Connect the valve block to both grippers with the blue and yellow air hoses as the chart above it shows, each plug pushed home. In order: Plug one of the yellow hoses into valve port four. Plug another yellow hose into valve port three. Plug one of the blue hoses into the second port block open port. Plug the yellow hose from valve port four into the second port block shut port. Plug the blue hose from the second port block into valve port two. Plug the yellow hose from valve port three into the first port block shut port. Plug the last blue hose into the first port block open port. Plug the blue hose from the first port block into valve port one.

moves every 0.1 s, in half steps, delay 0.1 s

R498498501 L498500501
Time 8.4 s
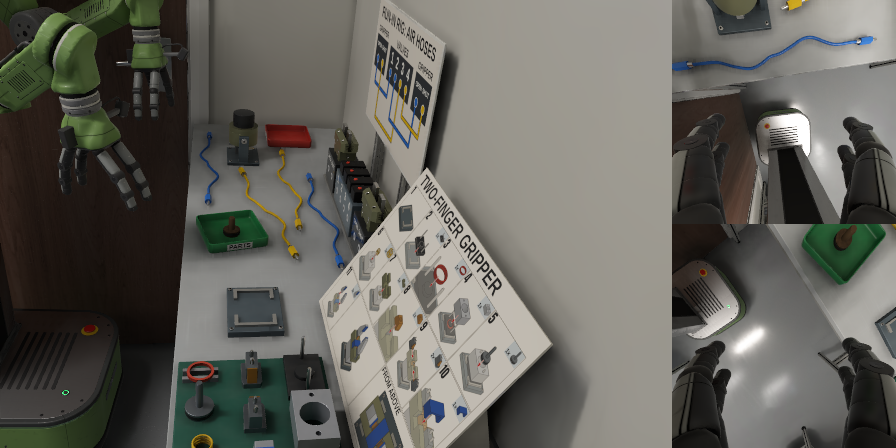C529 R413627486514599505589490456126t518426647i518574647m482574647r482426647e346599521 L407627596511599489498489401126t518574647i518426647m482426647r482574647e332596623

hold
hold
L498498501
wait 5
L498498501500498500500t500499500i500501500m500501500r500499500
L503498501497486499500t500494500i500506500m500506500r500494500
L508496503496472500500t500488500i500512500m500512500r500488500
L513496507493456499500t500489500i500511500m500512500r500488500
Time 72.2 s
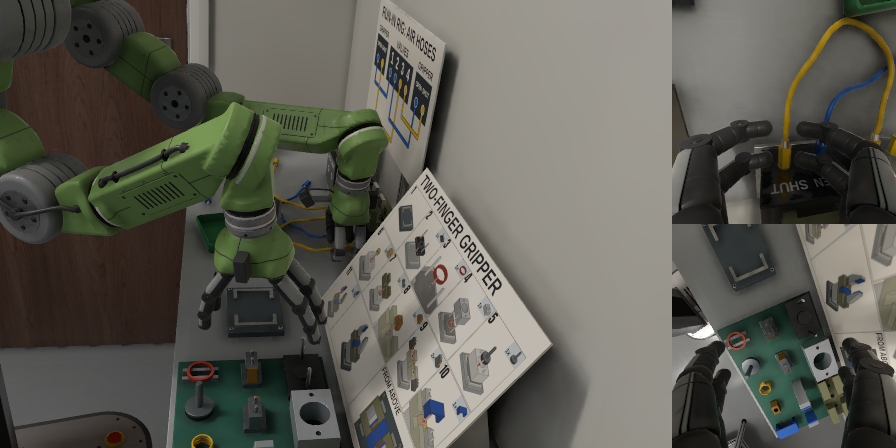C529 R489628408512599508597490479126t518426647i518574647m482574647r482426647e415599426 L518648495500599517481483597022t518519631i518481631m482481631r482519631e443589504

L461438538494482470500
L455448558491478460500
L455466581487474451500
L457484602483470444500
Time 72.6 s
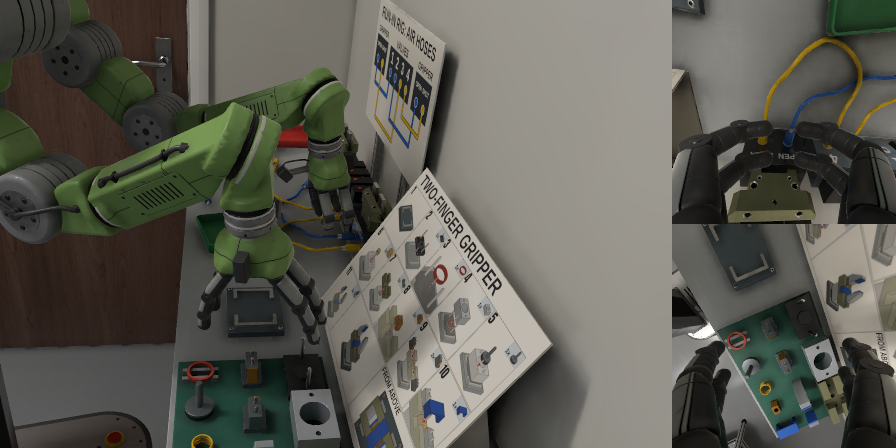C529 R489627408512599508597490479126t518426647i518574647m482574647r482426647e416599426 L511637505526596512465498593022t518519631i518481631m482481631r482519631e425607512

L456498618476468443500
L457500624472464449500
L457500629469460469500
L458500631467458492500
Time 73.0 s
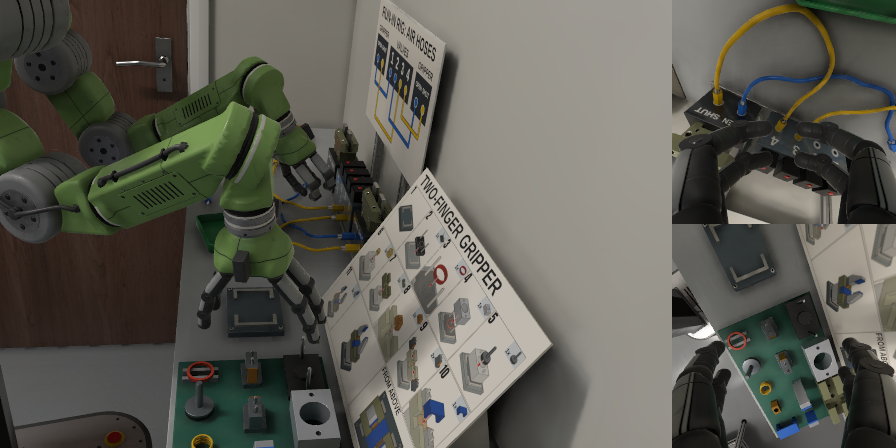C529 R489627408512599508597490479126t518426647i518574647m482574647r482426647e416599426 L503637530554584505447530579022t518519631i518481631m482481631r482519631e402620523

L463502631470456520500
L468504628476458541500
L476512622483460555500
L479524611488462560500
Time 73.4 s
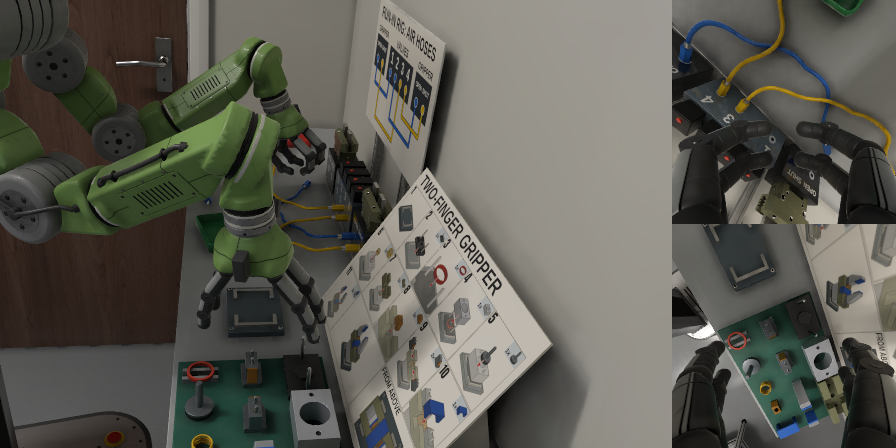C529 R489627408512599508597490479126t518426647i518574647m482574647r482426647e416599426 L496639556532595502420526554022t518519631i518481631m482481631r482519631e411615533

L490540588490466552500
L496552564495474538500
L501554538499482525500
L503544519500488513500
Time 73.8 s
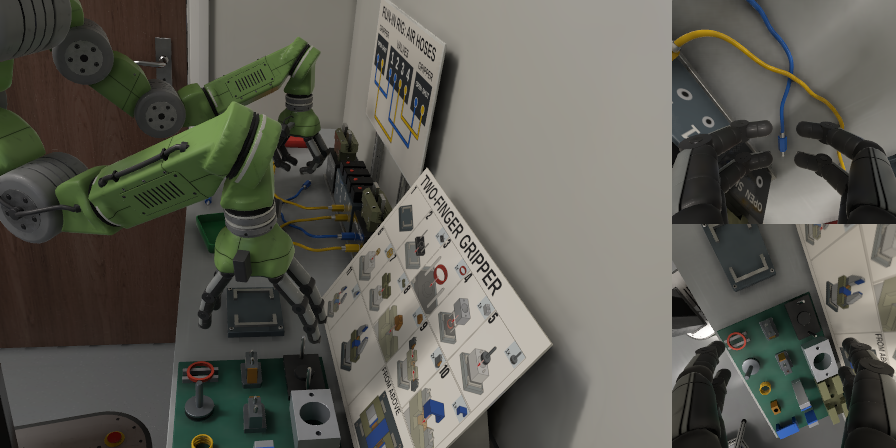C529 R489627408512599508597490479126t518426647i518574647m482574647r482426647e415599426 L494649571503600499407503536022t518519631i518481631m482481631r482519631e424606542

L504530507501494506500
L502518504
L501508502
L498504501
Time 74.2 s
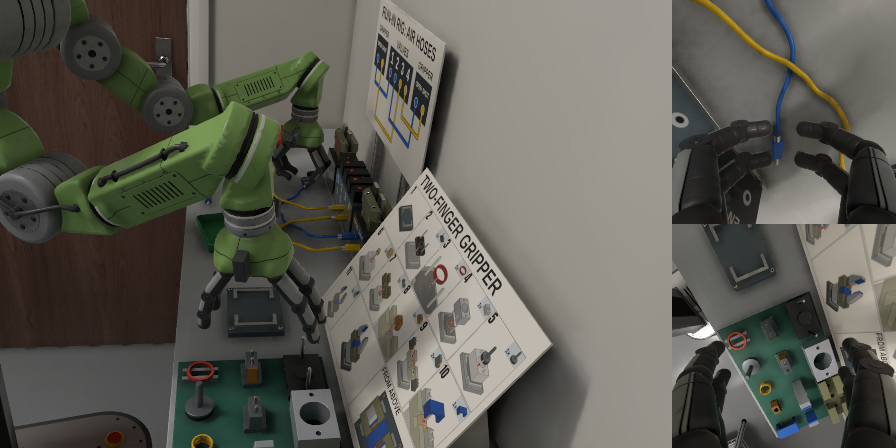C529 R489627408512599508597490479126t518426647i518574647m482574647r482426647e415599426 L495654572500600500406500533022t518519631i518481631m482481631r482519631e425605542

L498500501
hold
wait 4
L499500498
hold
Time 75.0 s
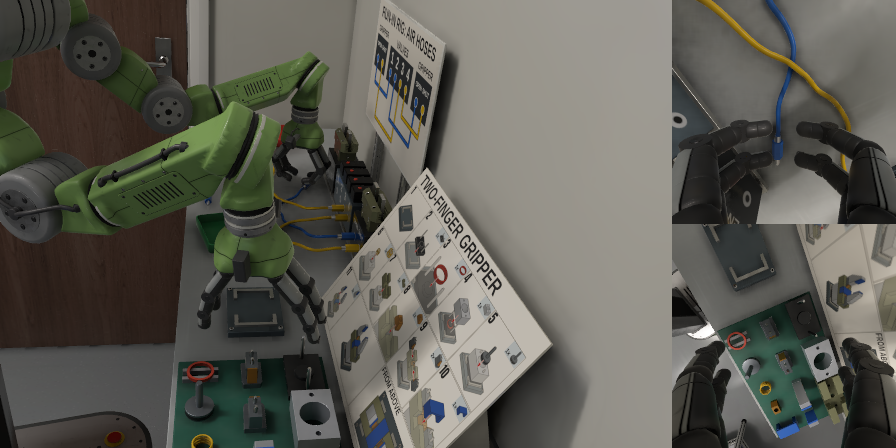C529 R489627408512599508597490479126t518426647i518574647m482574647r482426647e416599426 L495654572500600500406500533022t518519631i518481631m482481631r482519631e425605542

hold
hold
L500504504500506500500
L503510510500512500500
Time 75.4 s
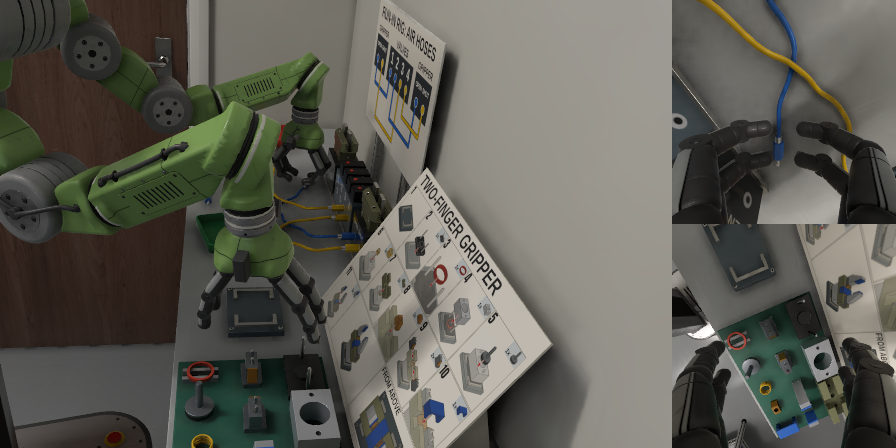C529 R489627408512599508597490479126t518426647i518574647m482574647r482426647e416599426 L496655572500600500406500535022t518519631i518481631m482481631r482519631e425605542

L504516512502516499500
L504522507501516497500
L500526504
L498524501
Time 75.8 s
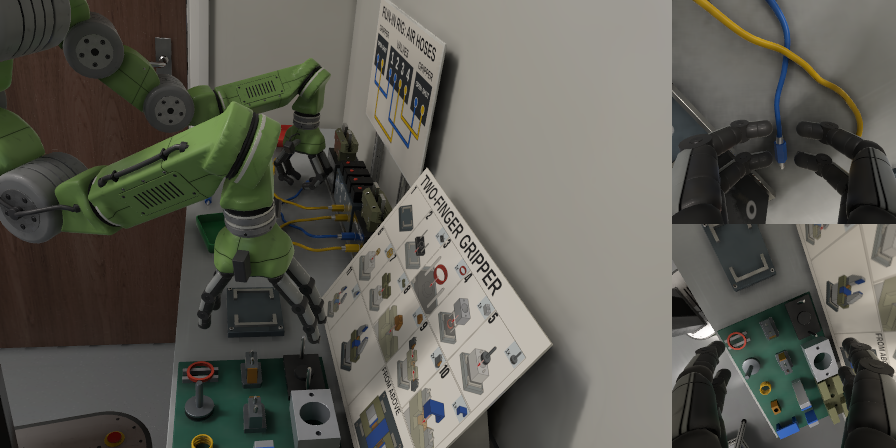C529 R489627408512599508597490479126t518426647i518574647m482574647r482426647e416599426 L497659574500600500410500544022t518519631i518481631m482481631r482519631e426605543

L497518499500500500500
L497512499
L499506498
hold
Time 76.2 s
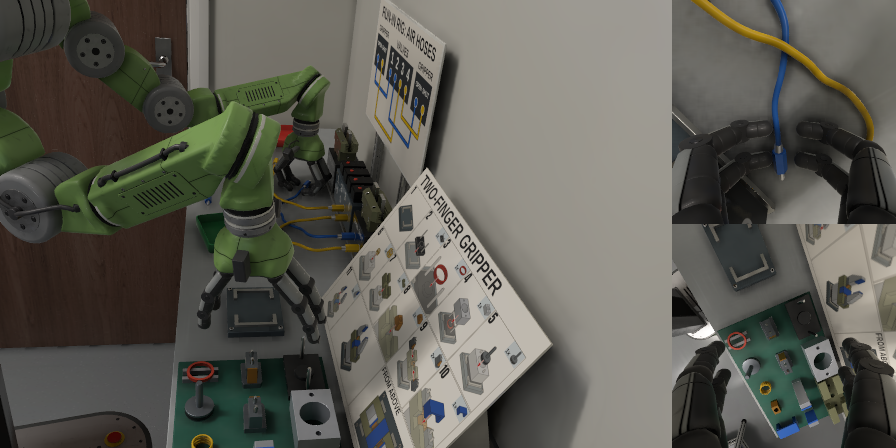C529 R489627408512599508597490479126t518426647i518574647m482574647r482426647e416599426 L497662574500600500410500544022t518519631i518481630m482481631r482519631e426605543

L497502499
hold
Lt500498500i500503500m500503500r500497500
Lt500496500i500505500m500505500r500495500
hold
L497502499t500497500i500505500m500505500r500495500
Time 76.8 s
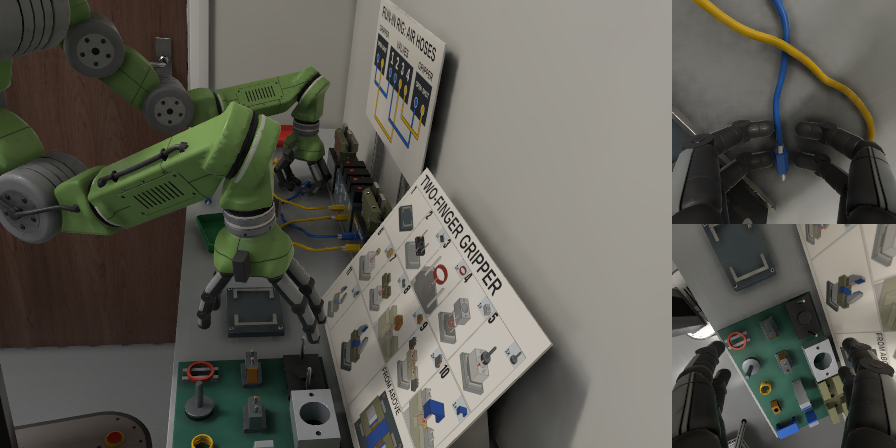C529 R489627408512599508597490479126t518426647i518574647m482574647r482426647e416599426 L497662574500600500410500544016t518516630i518484630m482484630r482516630e426605543

Lt500497500i500505500m500505500r500495500
Lt500497500i500505500m500500501r500500501
Lt500497500i500505500m500499500r500501500
Lt500496500i500505500
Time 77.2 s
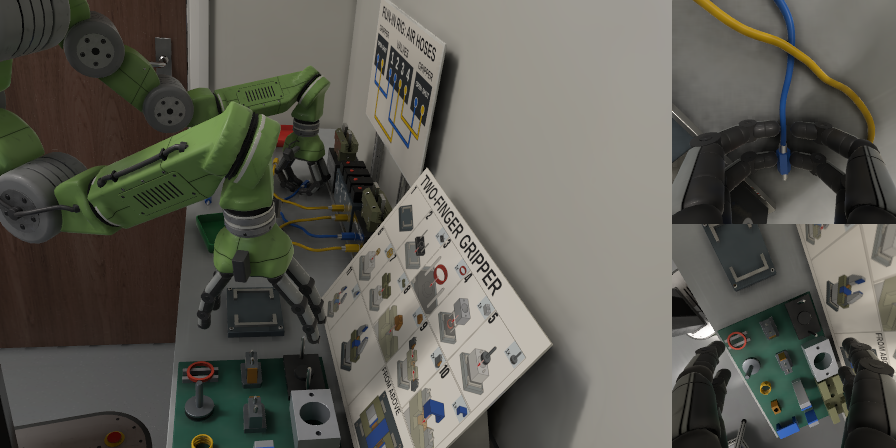C529 R489627408512599508597490479126t518426647i518574647m482574647r482426647e416599426 L497662574501600500410500544007t518513630i518489631m482486631r482514631e426605543

Lt500496500i500505500
Lt500496500i500505500
Lt500496500i500505500
Lt500500499i500502499m500501499r500499499
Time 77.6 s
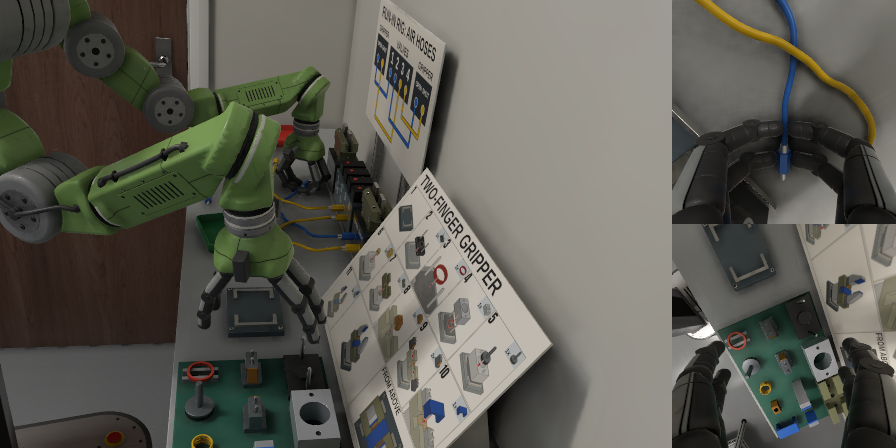C529 R489627408512599508597490479126t518426647i518574647m482574647r482426647e416599426 L497662574501600500410501544002t518510631i518492632m482485631r482515631e426605543

Lt500493494i500513491m500513493r500487493
Lt500485489i500523482m500523485r500477485
Lt500481485i500528476m500528479r500472479
Lt500483488i500525480m500525483r500476483
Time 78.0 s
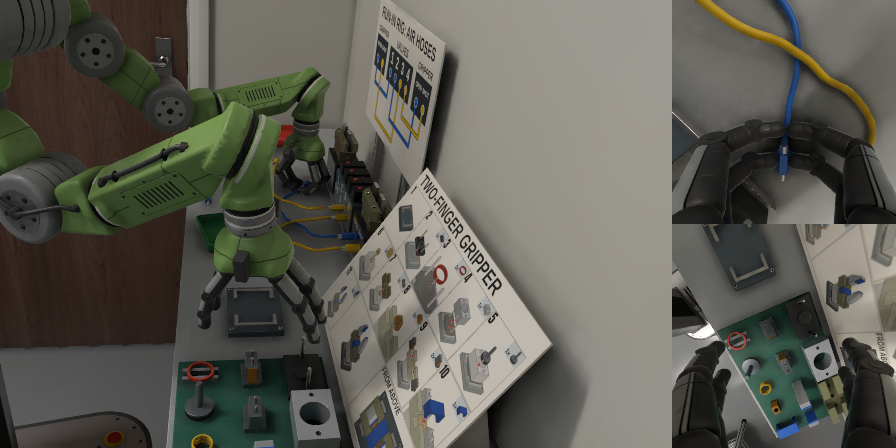C529 R489627408512599508597490479126t518426647i518574647m482574647r482426647e416599426 L497662574501600500410500544000t518509629i518494629m482488628r482511628e426605543

Lt500486490i500522484m500521487r500480488
Lr500479487
Lt500485490i500523483m500522486
Lt500484489i500524482m500523485r500478486
Li500524481r500478485
L494484496500502500500t500483488i500525480m500524484r500477484
L492458493500504500500i500526479m500525483r500476483
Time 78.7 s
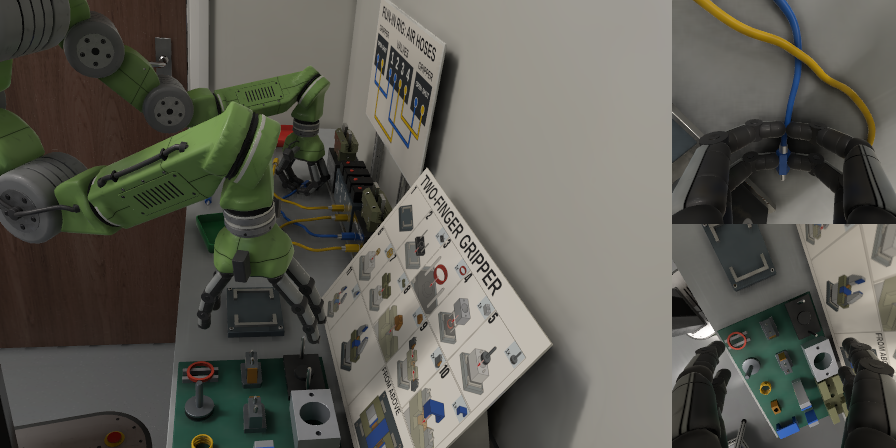C529 R489627408512599508597490479126t518426647i518574647m482574647r482426647e416599426 L496661574500600500410500544000t518509630i518494630m482488629r482511629e425606543

L491426487505516488500t501482487m500525482
L487408478512534479500i500527478m500526481r500475481
L484408463517548471500t500481486i500527477r500474480
L488418450520552472500r500474481
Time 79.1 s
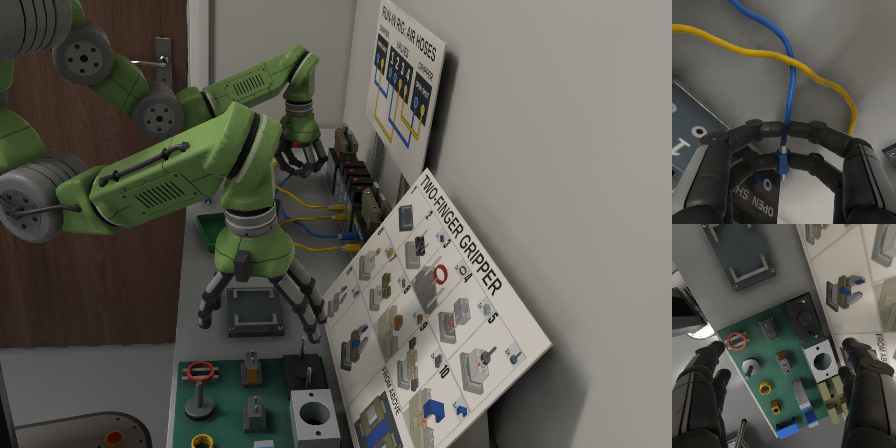C529 R489627408512599508597490479126t518426647i518574647m482574647r482426647e415599426 L495645569515599506422508562000t519508629i518494630m482488629r482511629e418610538

L500444433514556484500
L511468419505560497500m500527480
L521500416494558510500
L526528427483556520500r500474480
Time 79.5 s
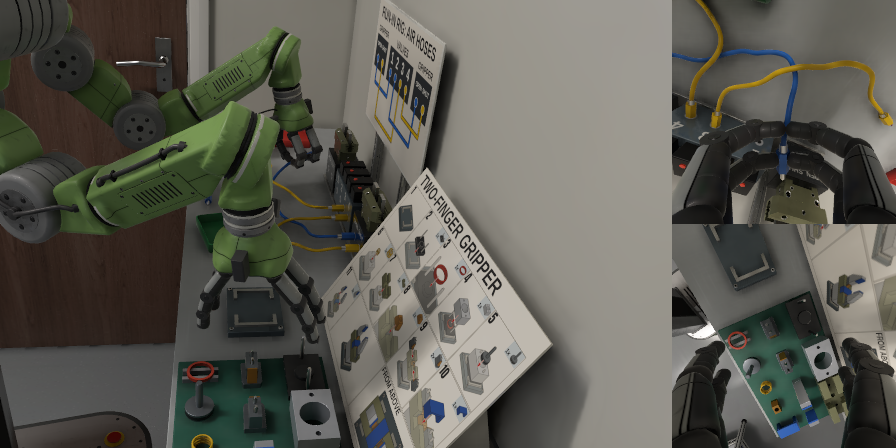C529 R489627408512599508597490479126t518426647i518574647m482574647r482426647e416599426 L497638554522598503453508588000t518508630i518494630m482488629r482511629e417611533

L527546446480548523500
L523552466480540519500
L517550480484528513500
L513542491489518505500i500527477
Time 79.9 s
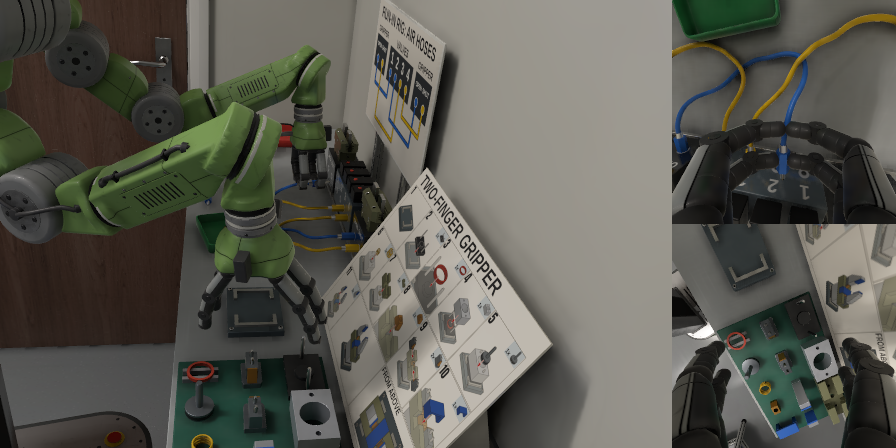C529 R489627408512599508597490479126t518426647i518574647m482574647r482426647e416599426 L502648545506599486479515597000t518508630i518494630m482488629r482511629e425606534

L507530496494510501500
L504518498497504499500
L502510499
L500504500
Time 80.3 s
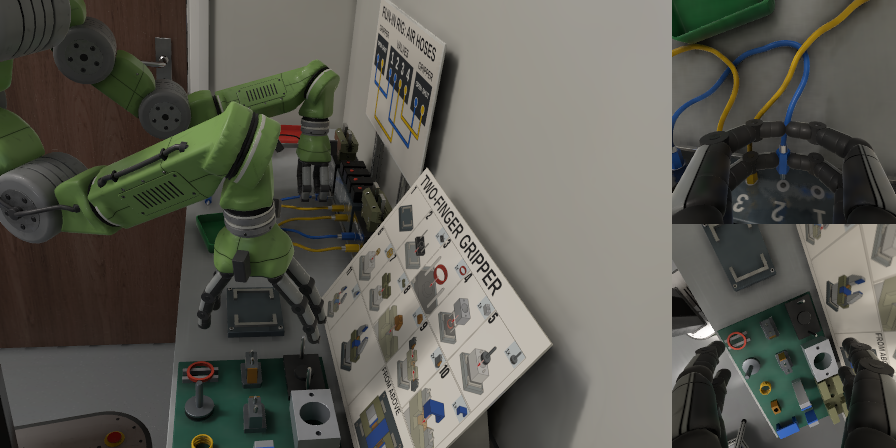C529 R489627408512599508597490479126t518426647i518574647m482574647r482426647e415599426 L503653544504598483484517597000t518508630i518494630m482488629r482511629e427605535

hold
L498500501
hold
hold
L503498501
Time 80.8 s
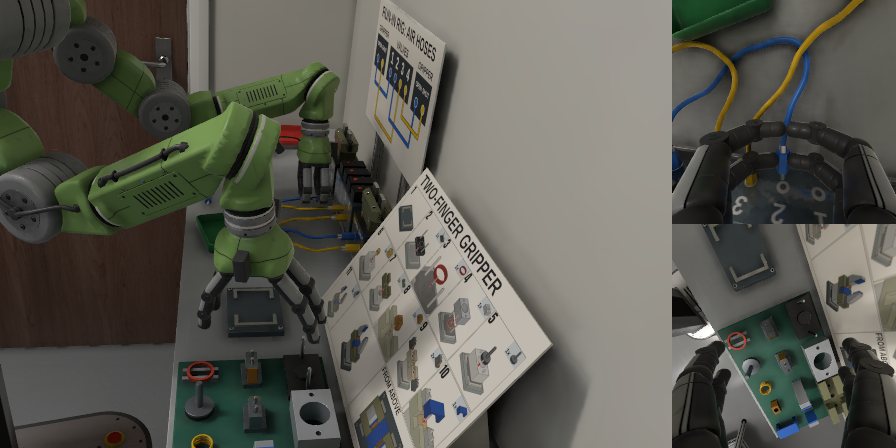C529 R489627408512599508597490479126t518426647i518574647m482574647r482426647e416599426 L504653544505598483484517597000t518508630i518494630m482488629r482511629e427605535

L508498503
L513498504
L515498504
L518498504
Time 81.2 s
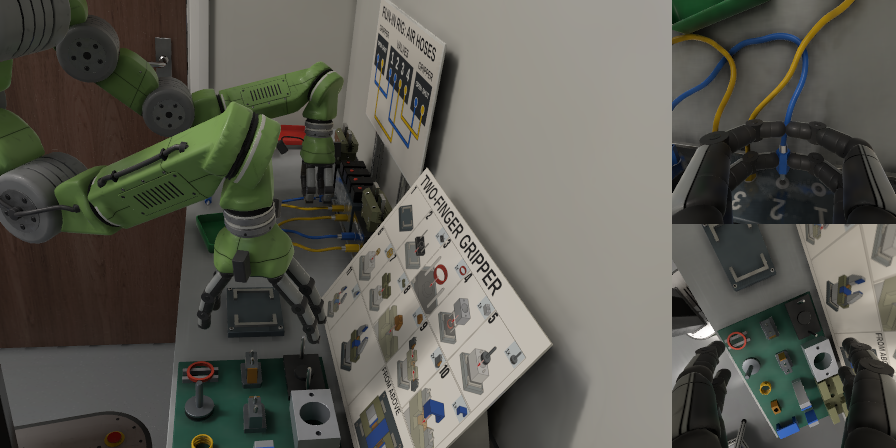C529 R489627408512599508597490479126t518426647i518574647m482574647r482426647e416599426 L506654545505598483483517597000t518508630i518494630m482488629r482511629e430603536

L517498503
L510498502
hold
hold
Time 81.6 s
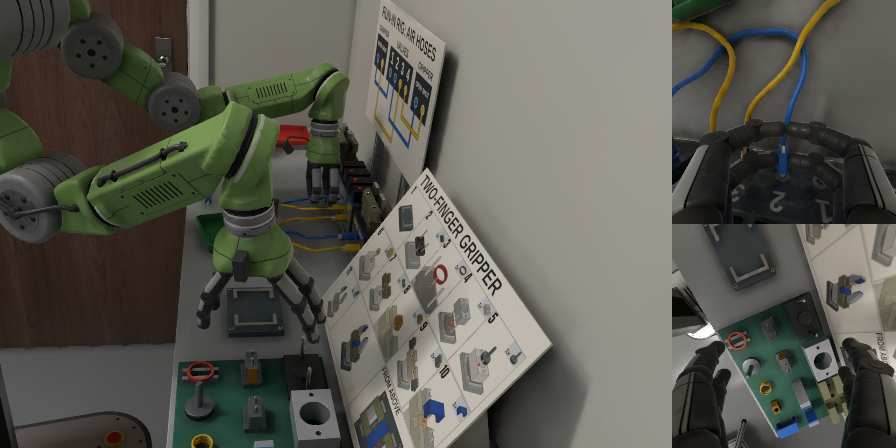C529 R489627408512599508597489479126t518426647i518574647m482574647r482426647e416599426 L508654545504598483483518597000t518508630i518494630m482488629r482511629e432601536

hold
L510496502
L515496504
L518496504
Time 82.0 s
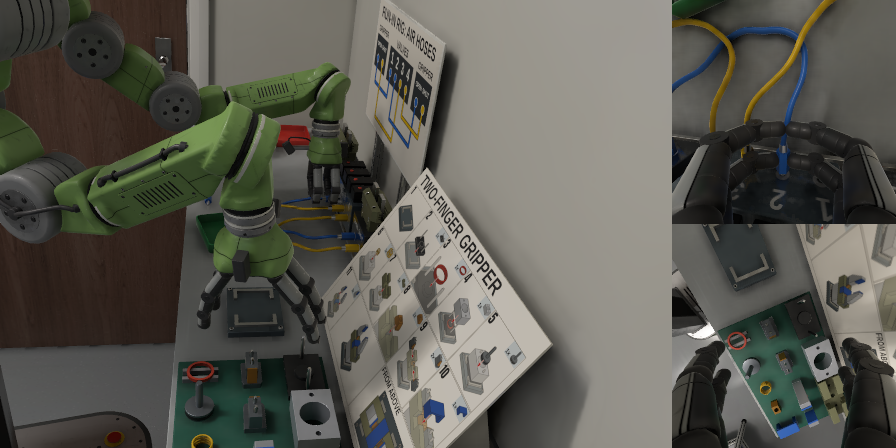C529 R489627408512599508597490479126t518426647i518574647m482574647r482426647e416599426 L509654545504598483483518597000t518508630i518494630m482488629r482511629e433601536

L520496504
L522496504
L520496504
hold
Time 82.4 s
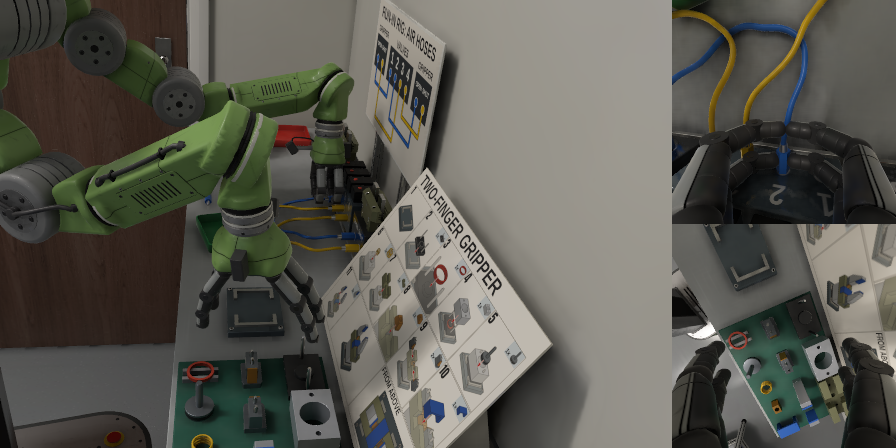C529 R488627408513599508597489479126t518426647i518574647m482574647r482426647e416599426 L511654545504598483483518597000t518508630i518494630m482488629r482511629e434599537

hold
hold
L508496503
L501496502
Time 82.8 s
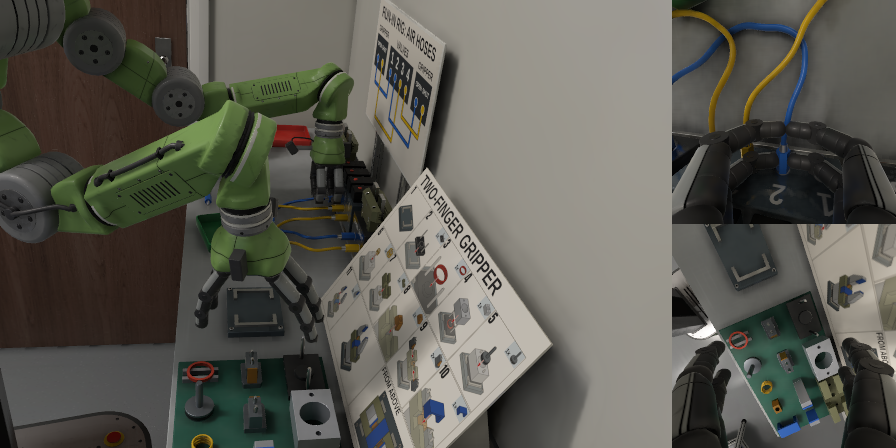C529 R488627408513599508597489479126t518426647i518574647m482574647r482426647e416599426 L511654545505598483483518597000t518508630i518494630m482488629r482511629e434599537

L496496500
L493496499
hold
hold
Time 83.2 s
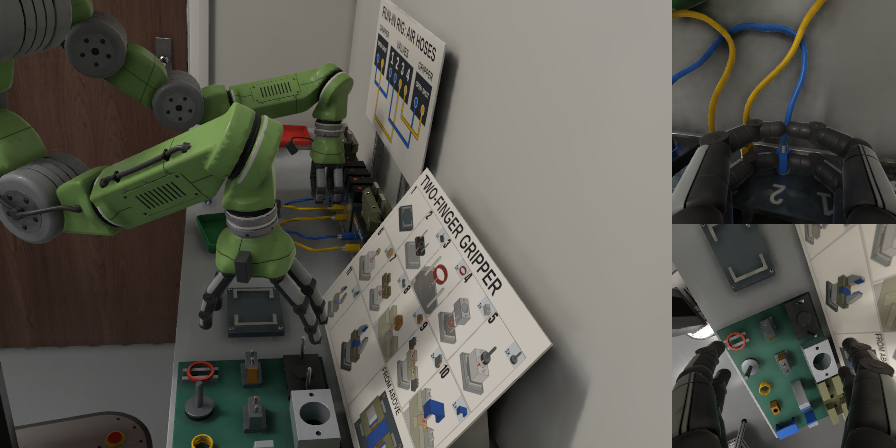C529 R490628408512599508597490479126t518426647i518574647m482574647r482426647e416599426 L511654545505598483484517597000t518508630i518494630m482488629r482511629e433601536

hold
hold
Lt500483487i500525480m500525482r500476482
L496498500t500494494i500511491m500513492r500487492
L497498499500500500500t500506499i500494499m500499499r500502499
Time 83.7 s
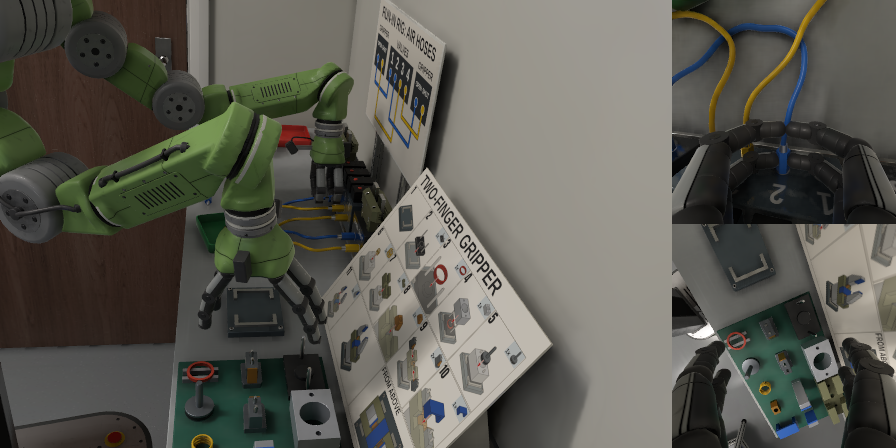C529 R489627408512599508597490479126t518426647i518574647m482574647r482426647e415599426 L511653545505598483484517597000t518509630i518494630m482488629r482511629e433600536

Lt500510501i500487501m500493501r500508501
Lt500510501i500485501m500492501r500509501
Li500490502m500492502r500508502
Lt500502500i500497500m500497501r500503501
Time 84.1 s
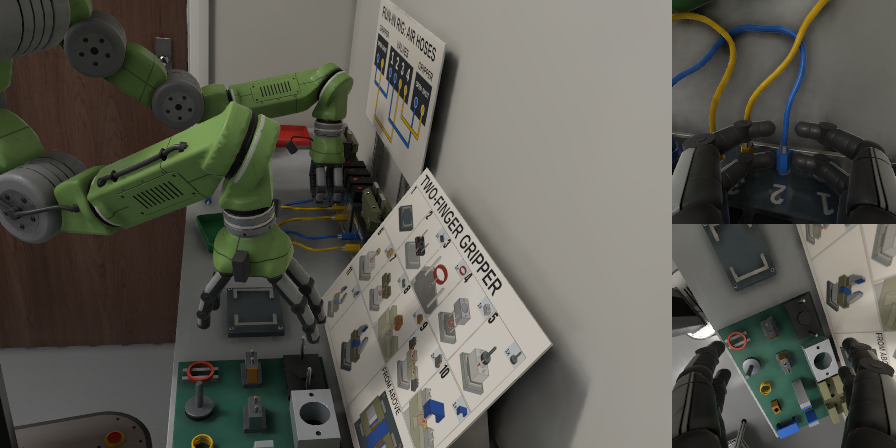C529 R489627408512599508597490479126t518426647i518574647m482574647r482426647e415599426 L510653545504598483484517597023t518519630i518480630m482481630r482519630e433600536

hold
L496494502i500501500m500501500r500499500
L488472504502498499500t500499500
L478448509503494496500
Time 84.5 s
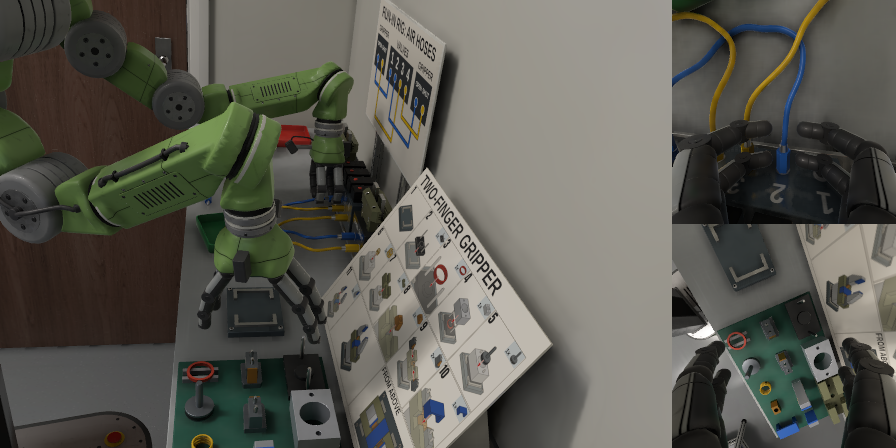C529 R489627408512599508597490479126t518426647i518574647m482574647r482426647e415599426 L510652546505599484483517597022t518519630i518481630m482481631r482519631e433600536

L463434521511478486500
L448436535520462472500
L439450544521454462500
L438468551520454459500
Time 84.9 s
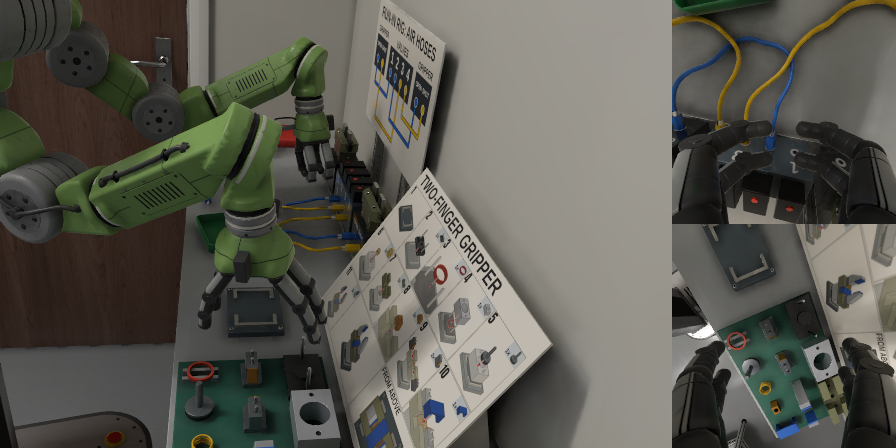C529 R489627408512599508597490479126t518426647i518574647m482574647r482426647e415599426 L501639552525597498464511593022t518519630i518481631m482481631r482519631e418610534

L439484557515452459500
L438494564510450462500
L437498570498446474500
L435502575485442492500
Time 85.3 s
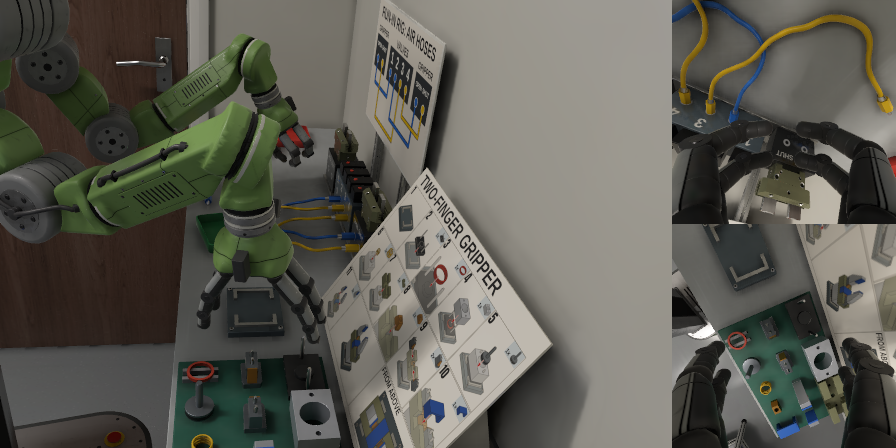C529 R489627408512599508597490479126t518426647i518574647m482574647r482426647e416599426 L489637565545588516437518576022t518519630i518481631m482481631r482519631e399620530

L439504575474444511500
L445512570470450526500
L453520562470456538500
L458530555471460541500
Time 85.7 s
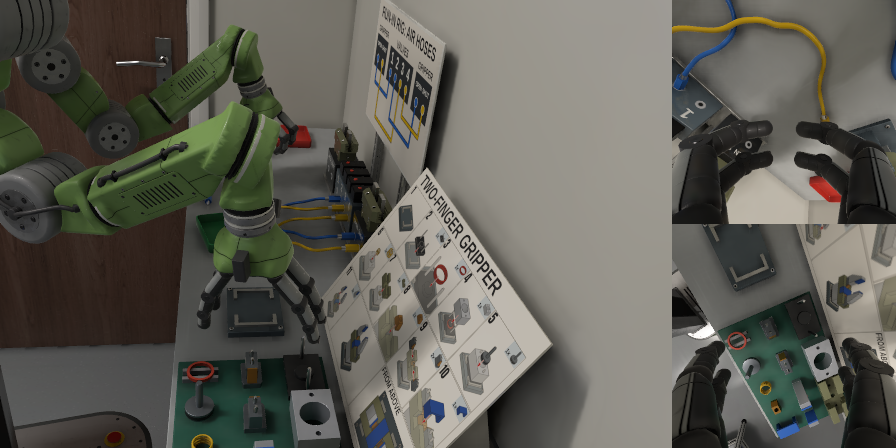C529 R489627408512599508597490479126t518426647i518574647m482574647r482426647e416599426 L477640580526596512412519544022t518519630i518481631m482481631r482519631e403617537

L468540543476464537500
L476546532482470531500
L483546520489478523500
L487540511494484514500
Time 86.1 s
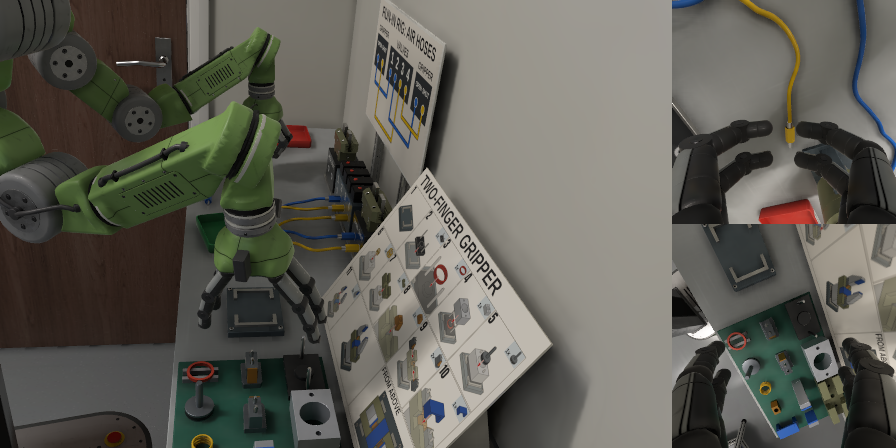C529 R489627408512599508597490479126t518426647i518574647m482574647r482426647e416599426 L472649587503600501402502522022t518519630i518481631m482481631r482519631e410612545

L493528504
L496518502
hold
L497502499
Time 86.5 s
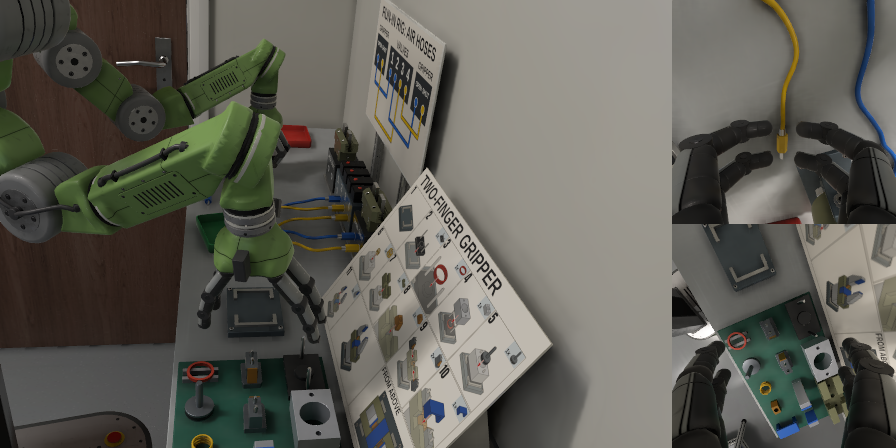C529 R489627408512599508597490479126t518426647i518574647m482574647r482426647e416599426 L471654587500600500402500518022t518519630i518481631m482481631r482519631e410612545

L497500499
hold
hold
L497498499500498500500
hold
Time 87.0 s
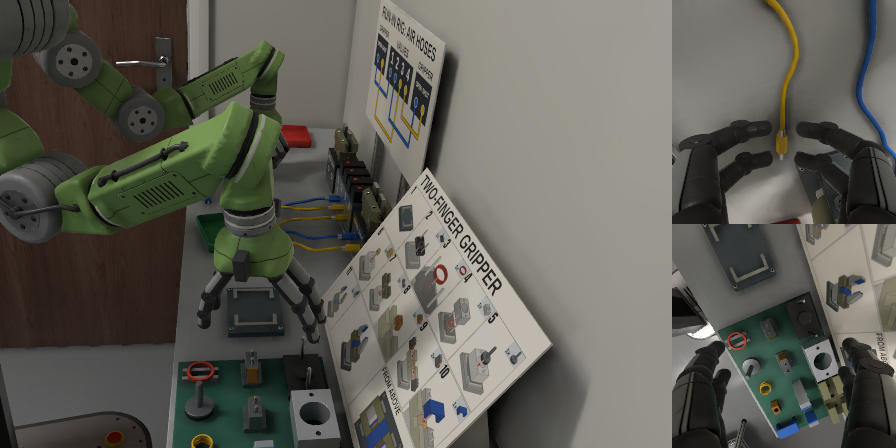C529 R489627408512599508597490479126t518426647i518574647m482574647r482426647e416599426 L471654587500600500402500519022t518519630i518481631m482481631r482519631e410613545

hold
L500514500
L503528501
L503532501
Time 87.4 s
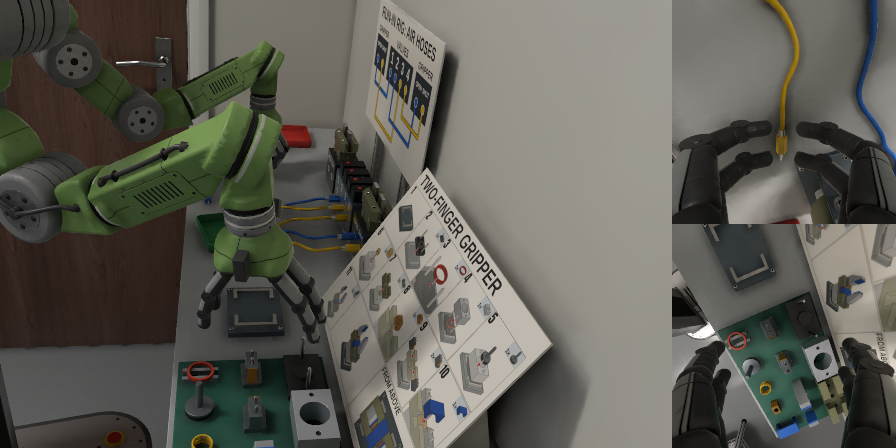C529 R489627408512599508597490479126t518426647i518574647m482574647r482426647e416599426 L471656587500600500402500518022t518519630i518481631m482481631r482519631e409613545

L500526500
L497522499
L497516499
L497508499
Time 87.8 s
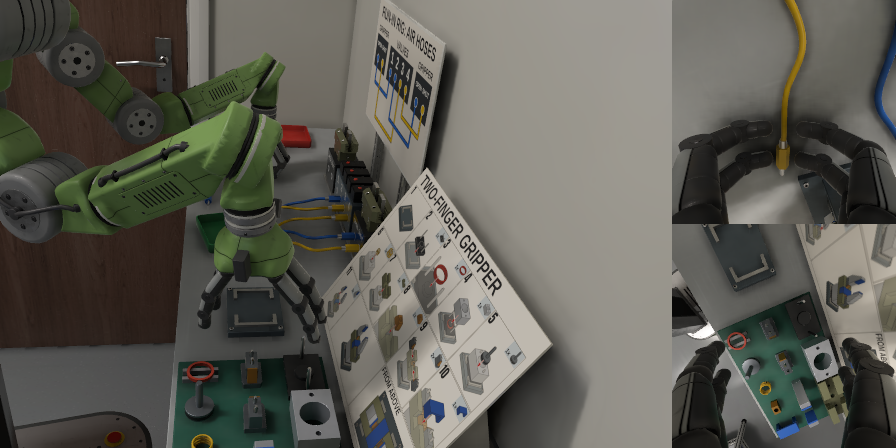C529 R489627408512599508597490479126t518426647i518574647m482574647r482426647e416599426 L471662588500600500402500518022t518519630i518481631m482481631r482519631e409614544

hold
hold
Lt500498500i500503500m500503500r500497500
Lt500496500i500505500m500505500r500495500
hold
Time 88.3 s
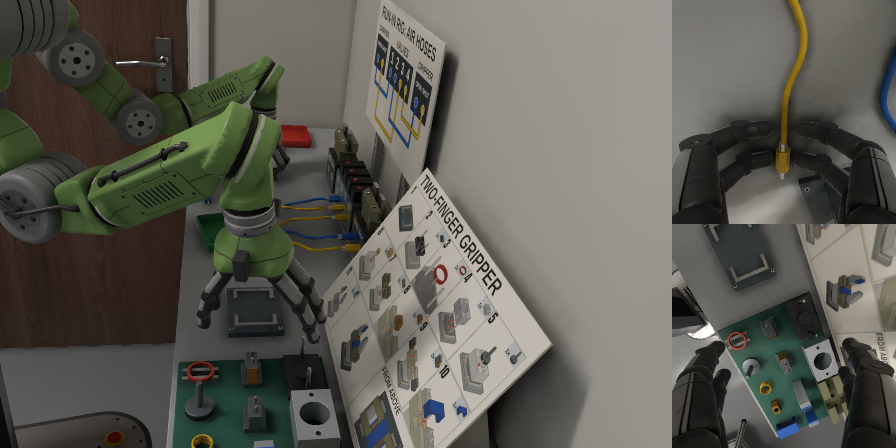C529 R489627408512599508597490479126t518426647i518574647m482574647r482426647e416599426 L471662588500600500402500518019t518518630i518482630m482482630r482518630e409614544

Lt500497500i500505500m500505500r500495500
Lt500497500i500504500m500505500r500496500
Li500504500m500499500r500501500
Lt500497500i500505500m500499500r500501500
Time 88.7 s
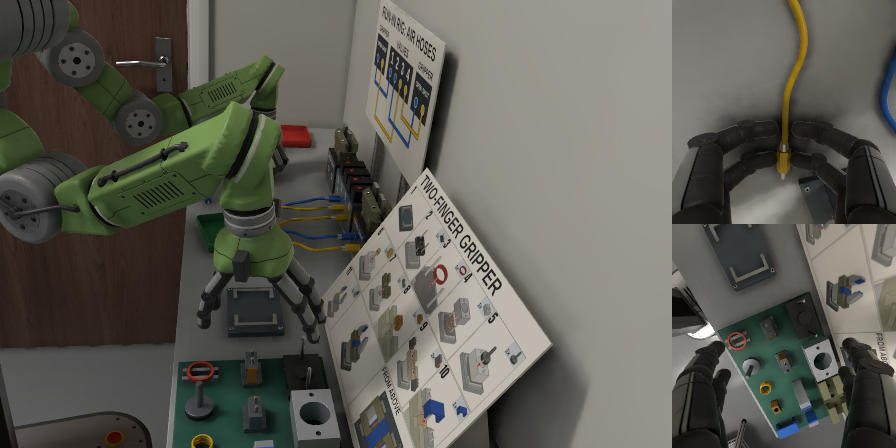C529 R489627408512599508597490479126t518426647i518574647m482574647r482426647e416599426 L471662588500600500402500518009t518513630i518488630m482486631r482514631e409614544

L497502499t500496500
Li500504500
Lt500496500i500505500
Lt500496500i500505500
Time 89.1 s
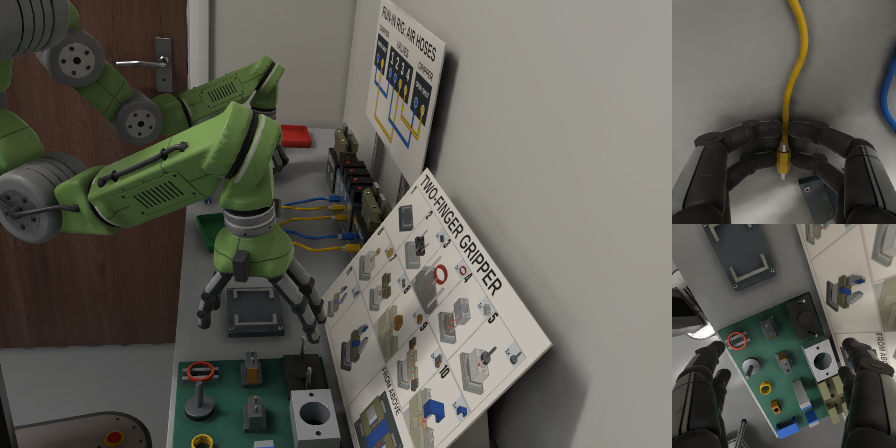C529 R489627408512599508597490479126t518426647i518574647m482574647r482426647e416599426 L471662588500600500402500518003t518511631i518491631m482485630r482515630e409614544

Lt500501500i500501500m500501500
Lt500493495i500512492m500512494r500488494
Lt500485489i500522483m500523485r500477485
Lt500480485i500528476m500528479r500472479
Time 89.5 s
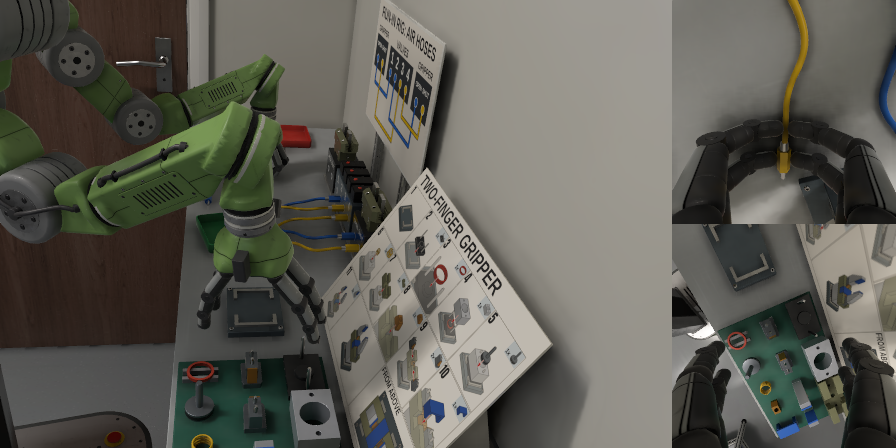C529 R489627408512599508597490479126t518426647i518574647m482574647r482426647e416599426 L471662588500600500402500518001t518510630i518493630m482488630r482513629e409614544

Li500527478r500474481
Lt500484489i500524482m500524484r500477485
Lt500485490i500523483m500522486r500478486
Lt500484489i500523482m500523485
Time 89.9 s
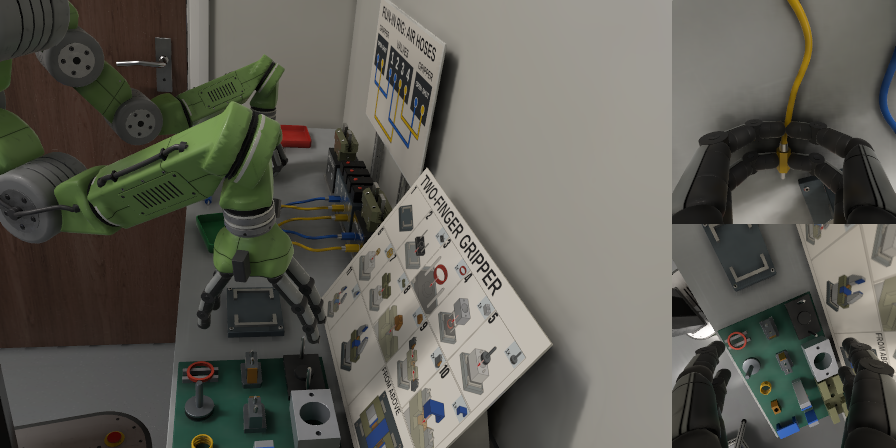C529 R489627408512599508597490479126t518426647i518574647m482574647r482426647e416599426 L471662588500600500402500518000t518509630i518494630m482488629r482512628e409614544

L498498496t500484488i500524481m500524484r500477485
L496472493500504500500t500483488i500525480r500476484
L496442488503512496500t500483487m500525482r500475483
L500414482511532486500t500482487i500526479m500526482r500475482
L504404473518552478500t500482486i500527478m500527481r500474481
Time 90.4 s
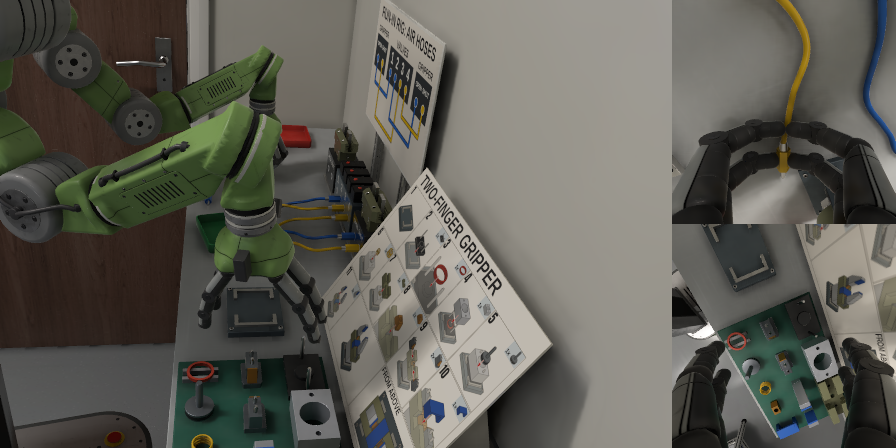C529 R489627408512599508597490479126t518426647i518574647m482574647r482426647e416599426 L471652586505600503404504528000t518509630i518494630m482488629r482511629e407614543

L518410469523562475500t500481486i500527477m500527480r500474480
L536426464523566479500
L559454462521568492500
L574480465514570506500
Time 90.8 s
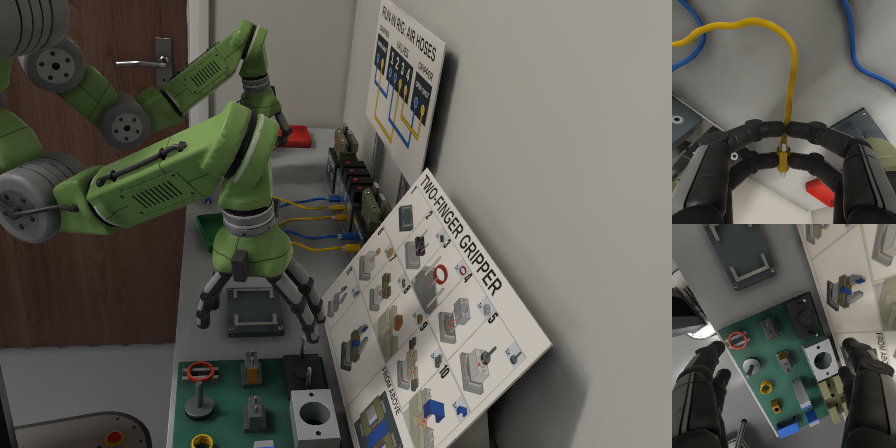C529 R489627408512599508597489479126t518426647i518574647m482574647r482426647e416599426 L479637579522597513428507569000t518508630i518494630m482488629r482511629e406614538

L579510470505568520500
L574530474497564526500
L558544482494556528500
L541548493491546522500
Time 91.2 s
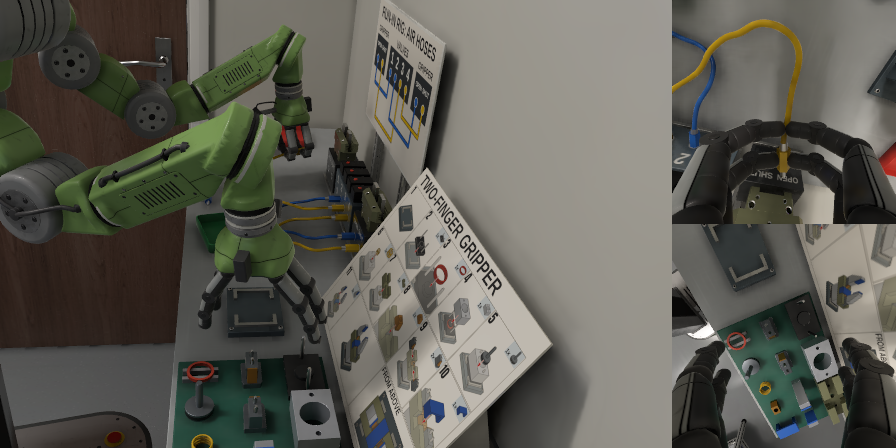C529 R489627408512599508597490479126t518426647i518574647m482574647r482426647e416599426 L494643574509599505465498594000t518508630i518494630m482488629r482511629e421606541

L524548499492532515500
L514544502496522509500
L507532501499512503500
L504520500
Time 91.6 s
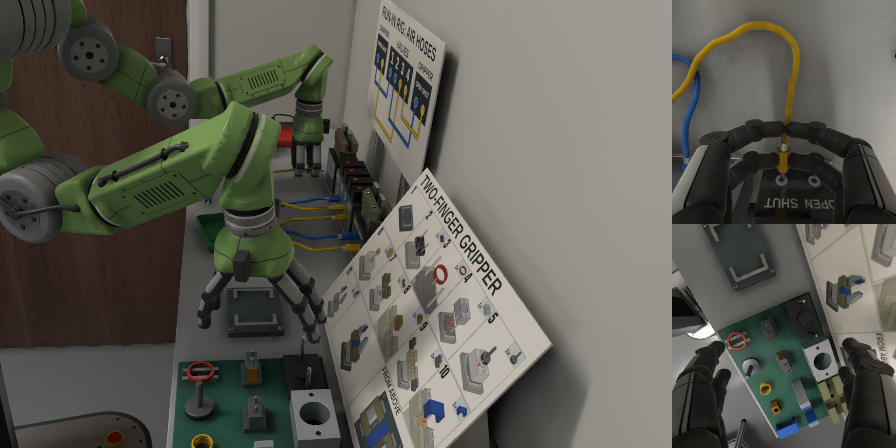C529 R489627408512599508597490479126t518426647i518574647m482574647r482426647e415599426 L498652573501600500483500599000t518508630i518494630m482488629r482511629e427602543

L500508500r500473480
L498504501
hold
Li500528477
